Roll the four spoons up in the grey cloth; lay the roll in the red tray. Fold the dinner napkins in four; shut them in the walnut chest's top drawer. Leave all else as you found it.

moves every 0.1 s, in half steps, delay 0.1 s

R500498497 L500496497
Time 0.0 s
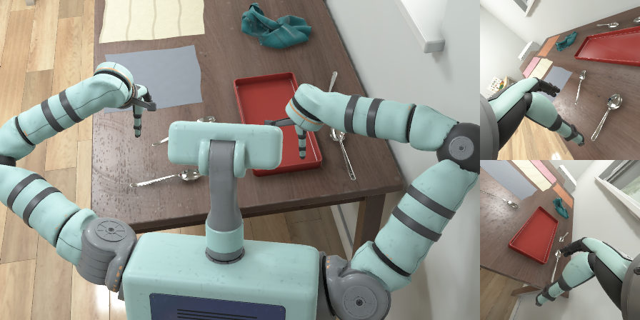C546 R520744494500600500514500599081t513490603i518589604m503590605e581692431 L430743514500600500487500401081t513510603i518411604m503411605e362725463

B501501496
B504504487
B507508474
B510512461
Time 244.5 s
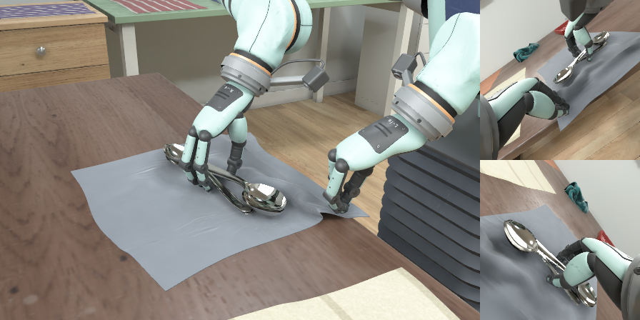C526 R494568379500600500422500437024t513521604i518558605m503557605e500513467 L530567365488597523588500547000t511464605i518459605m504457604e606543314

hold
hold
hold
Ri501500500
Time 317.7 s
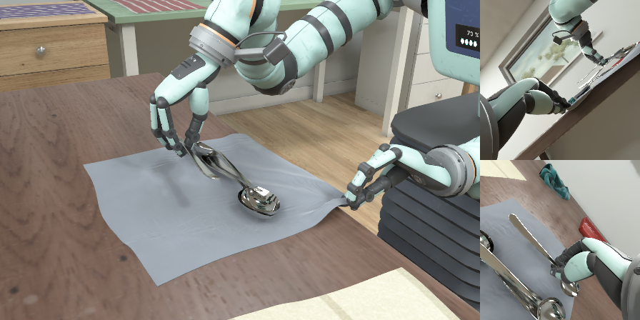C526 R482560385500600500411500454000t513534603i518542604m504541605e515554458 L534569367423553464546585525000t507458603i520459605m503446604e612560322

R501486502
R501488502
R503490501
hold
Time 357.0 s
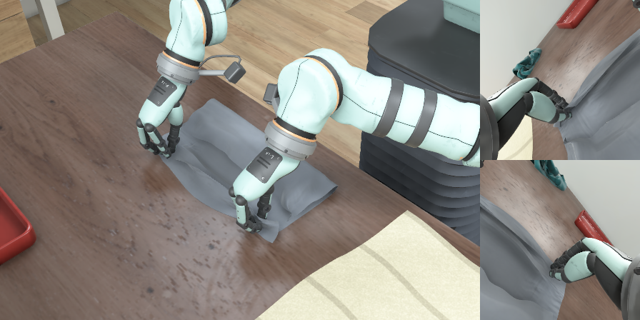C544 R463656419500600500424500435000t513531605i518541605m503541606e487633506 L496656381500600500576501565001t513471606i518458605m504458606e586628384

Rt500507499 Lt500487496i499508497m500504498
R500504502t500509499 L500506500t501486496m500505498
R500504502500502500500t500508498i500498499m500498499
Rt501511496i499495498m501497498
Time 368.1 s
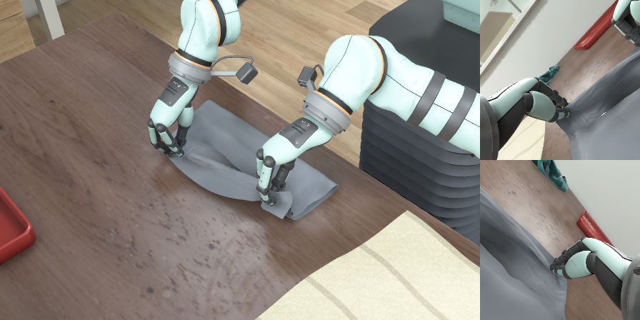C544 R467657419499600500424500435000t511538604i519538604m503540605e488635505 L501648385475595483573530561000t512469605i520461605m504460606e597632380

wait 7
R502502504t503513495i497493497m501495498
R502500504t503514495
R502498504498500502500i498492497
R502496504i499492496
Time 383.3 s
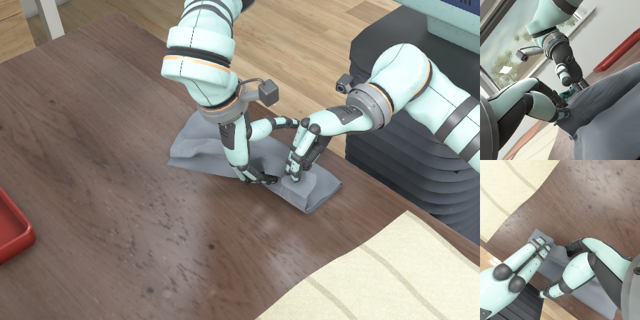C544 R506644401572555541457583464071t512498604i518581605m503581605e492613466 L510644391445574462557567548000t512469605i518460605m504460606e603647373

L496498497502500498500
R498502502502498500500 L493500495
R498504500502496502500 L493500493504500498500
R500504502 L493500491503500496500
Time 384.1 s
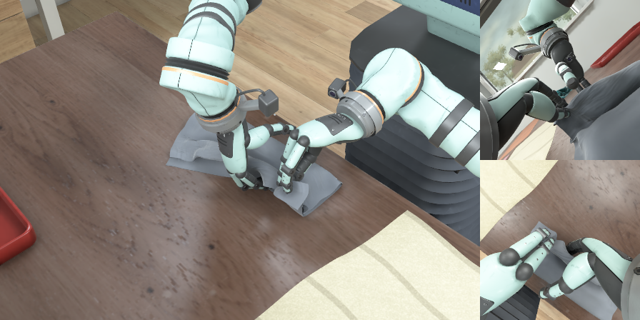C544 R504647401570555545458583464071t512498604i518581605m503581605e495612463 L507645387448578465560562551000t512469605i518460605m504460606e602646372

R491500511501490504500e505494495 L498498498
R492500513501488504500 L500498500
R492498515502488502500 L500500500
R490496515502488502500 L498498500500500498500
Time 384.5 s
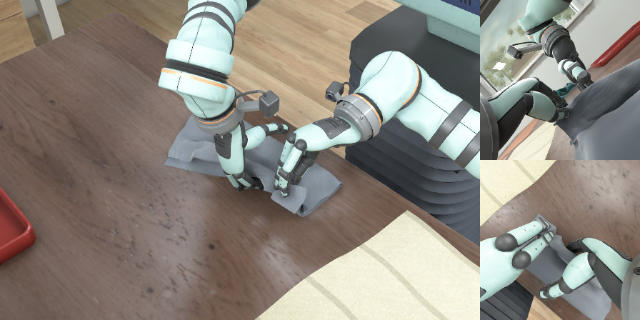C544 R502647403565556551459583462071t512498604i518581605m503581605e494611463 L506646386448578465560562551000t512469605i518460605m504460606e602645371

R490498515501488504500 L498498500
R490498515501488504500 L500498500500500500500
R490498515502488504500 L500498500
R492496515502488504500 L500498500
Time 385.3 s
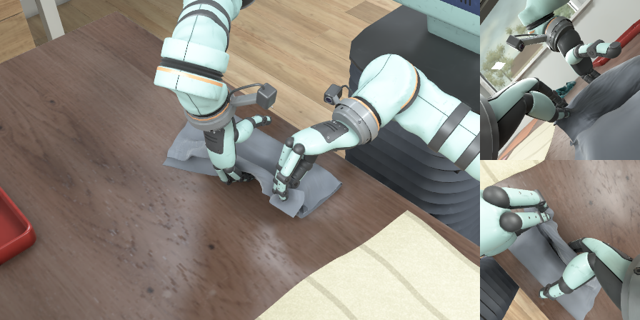C544 R497648408553558561462581456071t512498604i518581605m503581605e493610464 L505647385449579465560562551000t512469605i518460605m504460606e602645371

R488496516498494500500e489496509
R488498516498496500500 L500496502
R490496515498496502500
R490496515498496502500
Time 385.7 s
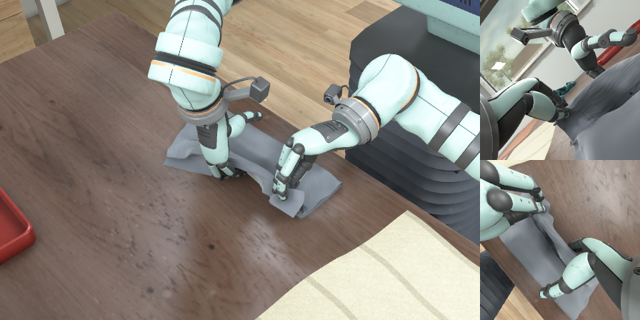C544 R494648410551559563463581454071t512498604i518581605m503581605e490610467 L505646385449579465560562551000t512469605i518460605m504460606e602645371

R490498513498496500500
R490498513498494500500e493496507
R490496513498494502500e491492509
R490496513e495498507
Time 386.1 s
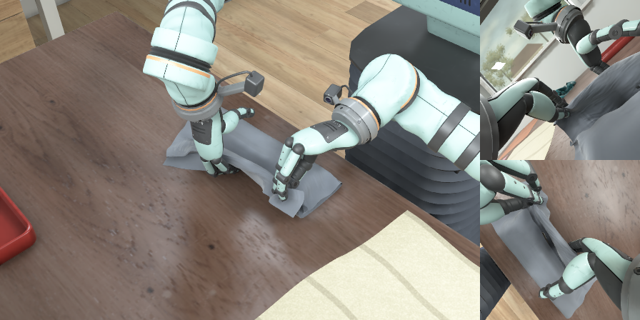C544 R491648413547561564464580451071t512498604i518581605m503581605e487610470 L505646385449579465560562551000t512469605i518460605m504460606e602645371

R495496509498498500500
R499496506
hold
hold
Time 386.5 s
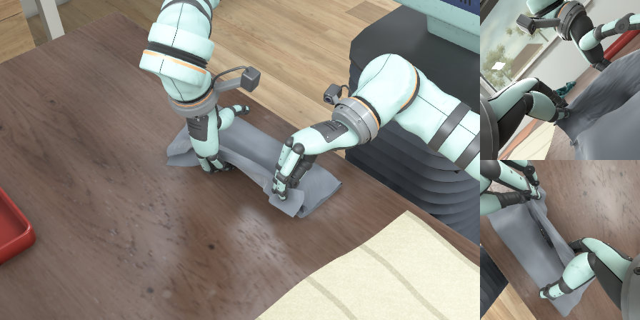C544 R490648414546561564464579450071t512498604i518581605m503581605e485610472 L505646385449579465560562551000t512469605i518460605m504460606e602645371

hold
R499496506
R495496509
R491496511
R490498513
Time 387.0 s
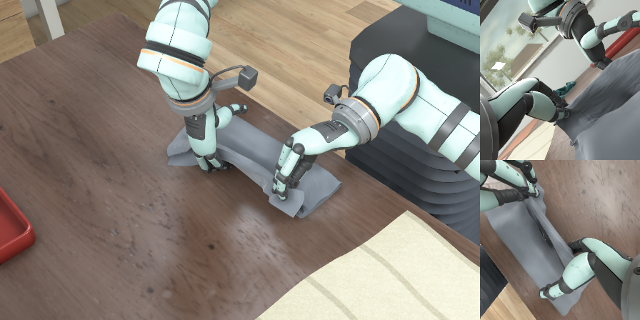C544 R489648415546561564464579450071t512498604i518581605m503581605e485610472 L505646385449579465560562551000t512469605i518460605m504460606e602645371

R488498514
R488496514
R490496513
R490498513
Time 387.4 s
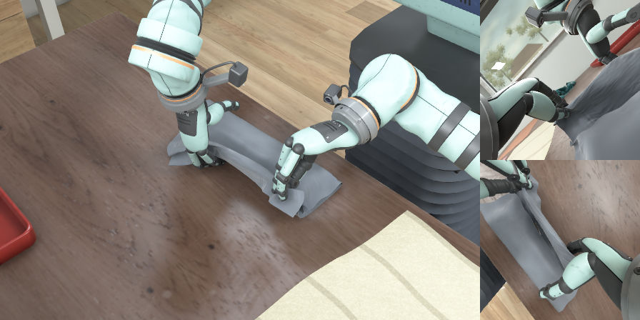C544 R486648417546561564464579450071t512498604i518581605m503581605e483610474 L505646385449579465560562551000t512469605i518460605m504460606e602645371

R488496514
R488496516
R488496516
R488496514500502500500
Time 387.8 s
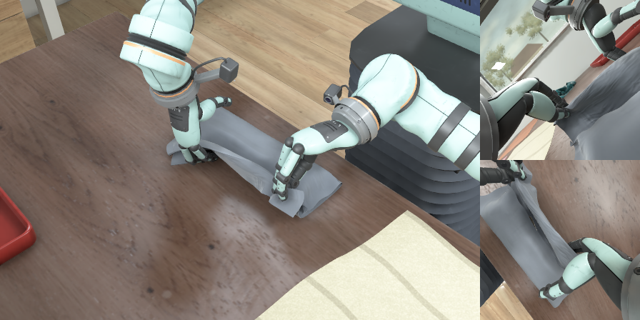C544 R483648420546561564464579450071t512498604i518581605m503581605e481610477 L505646385449579465560562551000t512469605i518460605m504460606e602645371

R488496514
R490496513500502500500
R490496513
R490496513500504500500
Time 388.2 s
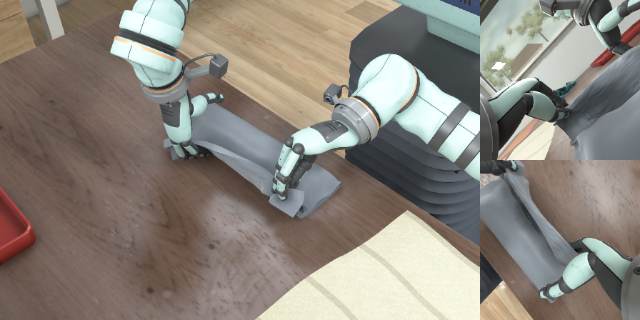C544 R480648422547561563463579451071t512498604i518581605m503581605e479610479 L505646385449579465560562551000t512469605i518460605m504460606e602645371

R490494513
R492492513500504500500
R496488513502504500500
R499486510502506500500e498484500
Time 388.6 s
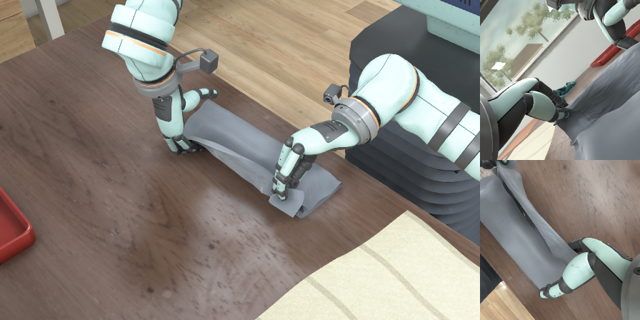C544 R478647425549561562462579452071t512498604i518581605m503581605e477609482 L505646385449579465560562551000t512469605i518460605m504460606e602645371

R501484508502506498500e498482500
R501482508502506498500
R501486508502506498500
R501490506502504500500
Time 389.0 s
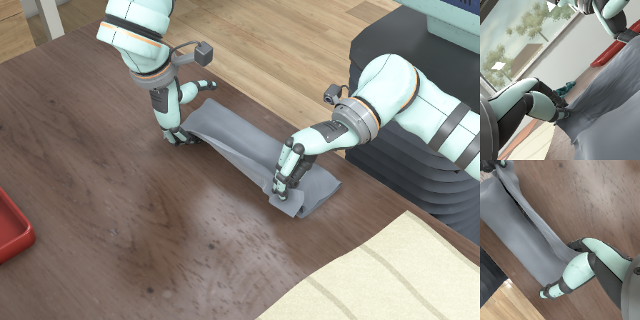C544 R478645426553559561461580455071t512498604i518581605m503581605e476606483 L505646385449579465560562551000t512469605i518460605m504460606e602645371

R502494504
hold
hold
hold
R501494504500502500500t500506500i500495500m500494500 L502496504
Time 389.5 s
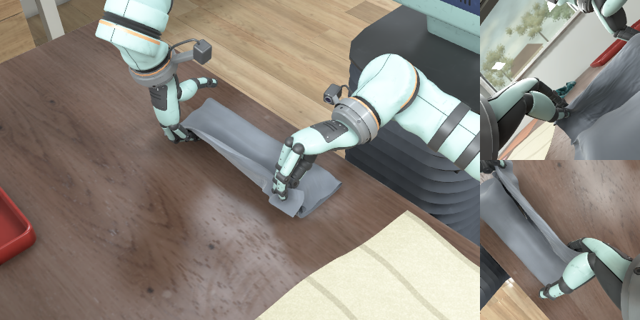C544 R478644426554559561461581456071t512498604i518581605m503581605e476605483 L505646385449579465560562551000t512469605i518460605m504460606e602645371

R501492506t500512500i500489500m500489500 L505494505
R503488506500504500500t500512500i500488500m500488500 L505494505
R503486506500506500500t500504500i500498500m500496500 L507494505
R503484508500506500500t500505500i499497500m500498500 L507494507
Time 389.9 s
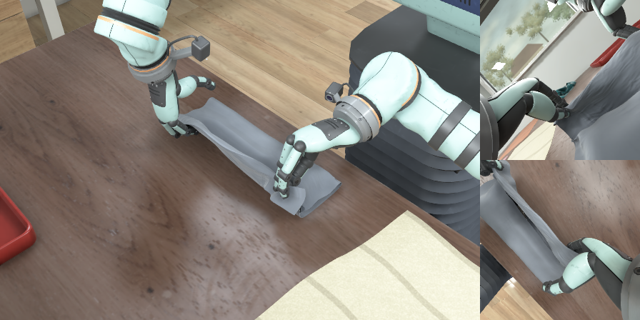C544 R478642427555559559460581457050t512508604i518570605m503570605e475604484 L506646386449579465560562551000t512469605i518460605m504460606e602645371

R503484508500506500500t500501500i500498500m500498500 L507494509
R503486508498506500500t500504500i500496500m500495500 L507492509
R503486508496508501500t500501500i500499500m500499500 L507492507e499494496
R503484508496508502500t501508499i500495499m500498499 L507492509
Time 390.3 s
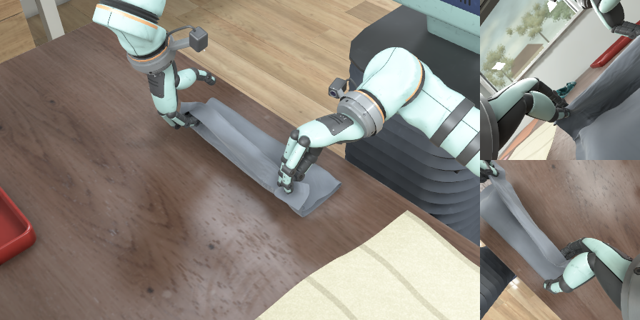C544 R479640428558559556457580459045t513511604i518568605m503567605e474602486 L507645387449579466560562551000t512469605i518460605m504460606e602646372

R503484508496508502500t500501500i500498500m500499500 L507492509
R503484508494508503500t500504500i500497500m500497500 L509494509
R503484508494508503500t500499500i500500501m500499500 L509494509
R503488506496508502500t500499500 L507494507
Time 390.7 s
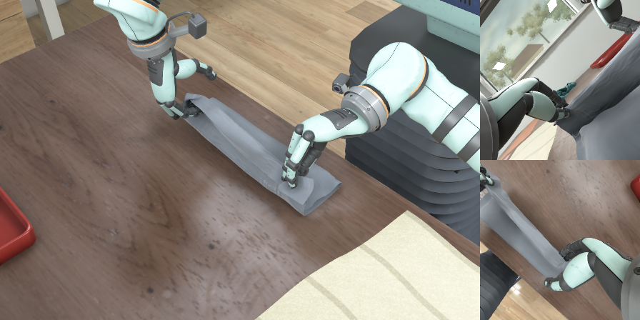C544 R479637429560563550453578459039t513514604i518565605m503566605e472600490 L509644389449579465560562551000t512469605i518460605m504460606e602646372

R501490504496506502500 L505494505
Ri500500499
R502496502
hold
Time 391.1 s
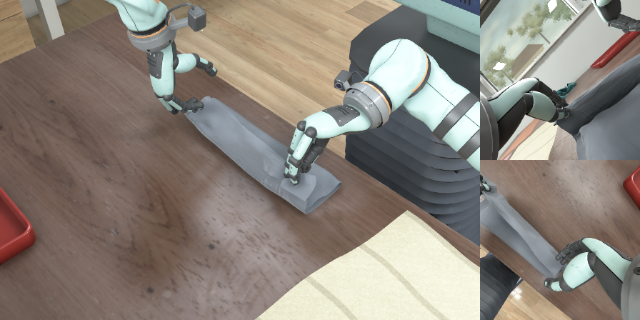C544 R479636429561564547451577459040t513513604i518565605m503566605e471600492 L509644389449579465560562551000t512469605i518460605m504460606e602646372

hold
hold
hold
hold
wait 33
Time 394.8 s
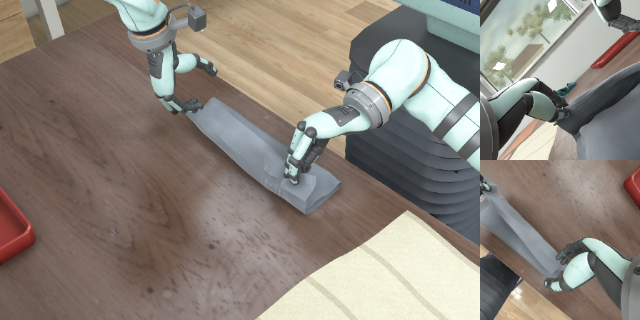C544 R479636429561564547451577459040t513513604i518566605m503566605e471600492 L509644389449579465560562551000t512469605i518460605m504460606e602646372

hold
hold
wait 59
R504500501498500502500 L502498504
R504502503495500505500 L505498505
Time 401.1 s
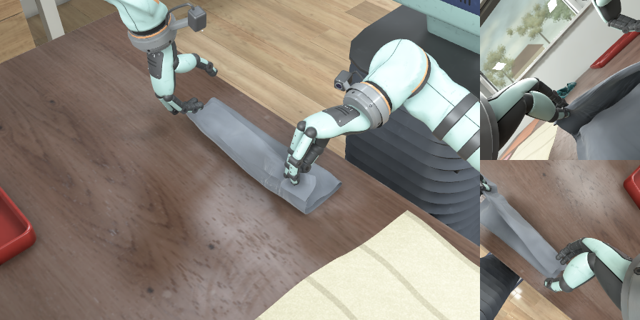C544 R479636429561564547451577459040t513513604i518566605m503566605e471600492 L509644389449579465560562551000t512469605i518460605m504460606e602646372

R506506503491500509500 L507498507
R508510503490500513500 L507500509
R508512503490500513500 L507502509
R508512503490500513500e497528510 L507500509
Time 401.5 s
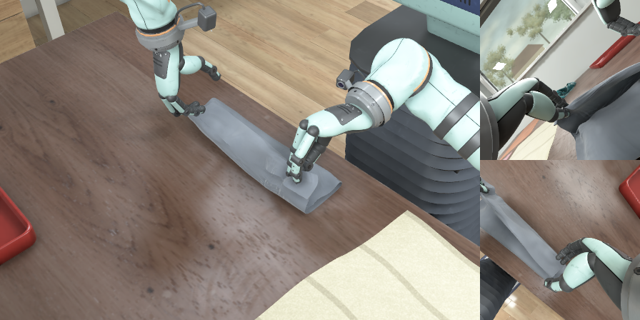C544 R480638429556571543446571455040t513513604i518566605m503566605e470602495 L510644391449579466560562551000t512469605i518460605m504460606e602648373

R508510503489500511500 L507500509
R510510503489500511500 L507500509
R508510503491500511500 L507502509
R508508503491500509500 L507504507
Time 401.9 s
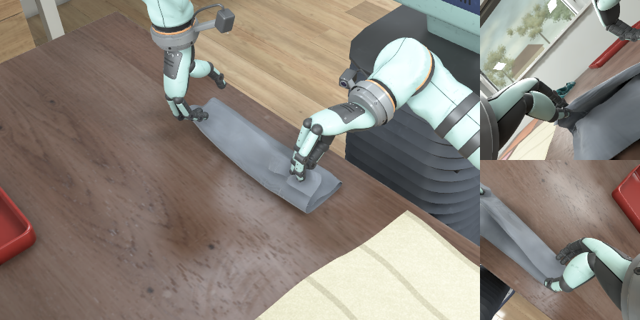C544 R481642429549579537439561449040t513513604i518566605m503566605e469607499 L512645392449579465560562551000t512469605i518460605m504460606e603649374

R509508505493500507500 L507504507
R509506505493500507500 L507502507
R508506503493500509500 L507502507
R510508503493500509500 L507502507
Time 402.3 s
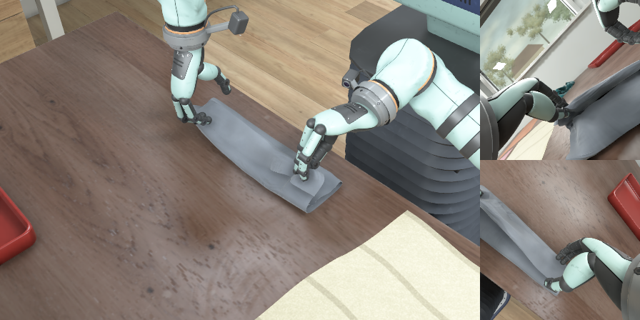C544 R483644430544584532436554446040t513513604i518566605m503566605e468609501 L513647394449579466560562551000t512469605i518460605m504460606e604650375

R511506505493500507500 L505502507
R509504507495500507500 L505502505
R511502511497500504500 L504500503
R513498510498500502500
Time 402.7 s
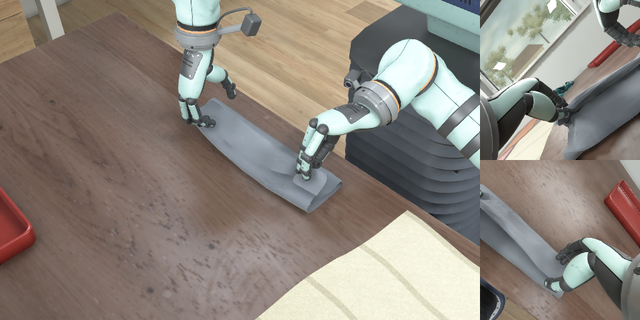C544 R484646430538588528432547443040t513513604i518566605m503566605e468611503 L514648395449579465560562551000t512469605i518460605m504460606e604651376

R513496510498500502500 L502498502
R513496510498500502500 L502498504
R512498513498500502500
R512498513498500502500 L502498502
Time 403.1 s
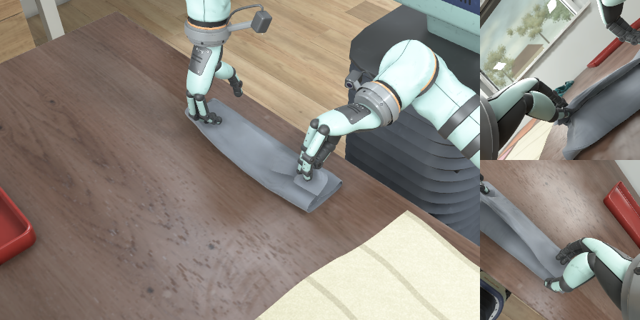C544 R487647432537589526432545443040t513513604i518566605m503566605e468611505 L514648395449579465560562551000t512469605i518460605m504460606e605652376

R513496510 L502498502
R515496510498500502500
R514498512
R512498513498500502500 L502496504e499492494
